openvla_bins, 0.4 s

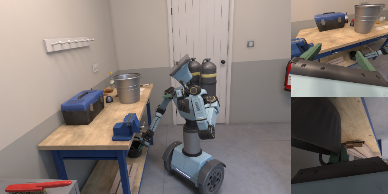R -72 563 2067, -57 82 -10, 75 46 -48, 8. L 166 -4 1431, -83 20 53, 53 -4 85, 110. Camera 1506, -9 -95 -30

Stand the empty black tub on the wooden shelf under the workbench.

129 134 131 128 128 128 0 128 128 128 128 128 128 255
